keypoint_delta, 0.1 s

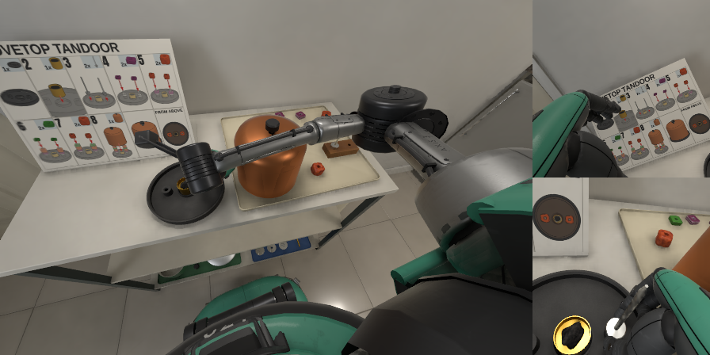R -141 403 276, -36 93 2, 29 9 95, 14, tips 15 23 124, 16 59 125, 7 45 62, -10 42 56, -22 42 51. L -367 79 131, 12 91 40, 32 35 -88, 96, tips 15 12 123, 21 -106 124, 4 -106 125, -13 -107 122, -28 -104 102. Base. Camera 444, 5 81 58, 100 -6 0

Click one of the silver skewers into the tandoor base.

R501504500504502513496500487t503535486i506469484m500499502r500500501l500500501 L500500500 B500500500
